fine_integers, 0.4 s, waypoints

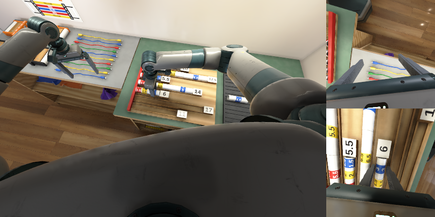R 515 -37 841, 0 0 -100, -92 40 0, 42. L 649 330 947, 0 0 -100, 0 100 0, 128. Base. Head -12 68. Camera 113 -11 1533, 37 -8 -93, -21 -98 0
51485,-3692,84140,17265,-26234,-1,4178,64858,32968,94689,13,-31391,27,12800,0,0,0,-2101,11793

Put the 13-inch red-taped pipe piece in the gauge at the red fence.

49035,-9502,89305,17347,-26186,-35,4178,64857,32995,94669,14,-31403,13,12800,1,2,-2,-2073,11793
